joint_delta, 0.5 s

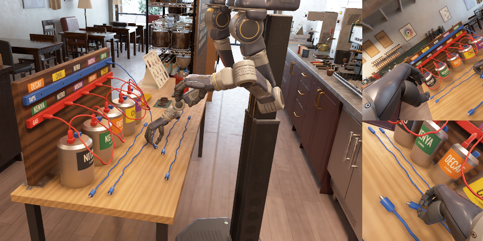R joints -13 -15 7 74 16 -18 -11, 371 -160 24, 5 9 -99, 99 10 6, 10, tips 16 37 122, 21 60 124, 4 65 124, -13 66 121, -28 68 109. L joints -5 -25 67 129 89 -93 -57, 286 268 398, 37 -31 -88, -78 41 -47, 27, tips 15 -26 124, 21 -67 125, 4 -68 125, -13 -68 121, -27 -70 109. Torso joints 825. Base. Camera 447 1282 734, -13 -92 -37, -99 13 4

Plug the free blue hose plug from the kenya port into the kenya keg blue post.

R395495578513620477371511t499491503i501505501m500500501r500500500l500500500 L500500500500500500500501t500500500m500500500r500500500l500500500 B500500500
